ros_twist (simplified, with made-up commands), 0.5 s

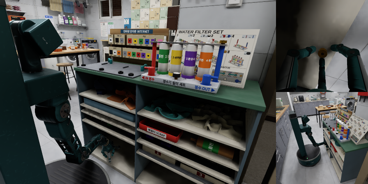R 505 41 47, 8 -2 -100, -93 35 -8, 45, tips 0 -28 152, 32 18 152, -24 14 152. Base. Camera -303 -549 983, 86 37 -35, 40 -92 2

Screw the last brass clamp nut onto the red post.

twist: {linear: {x: -0.004, y: -0.002, z: -0.001}, angular: {x: 0.02, y: 0.02, z: 0.00}}
gripper: {position: 0.038}
thumb: {thumb_x: 0.000, thumb_y: 0.011, thumb_z: 0.001}
index: {index_x: -0.012, index_y: -0.008, index_z: -0.001}
middle: {middle_x: 0.010, middle_y: -0.005, middle_z: 0.001}
cmd_vel: {linear: {x: 0.000, y: 0.000}, angular: {z: 0.000}}
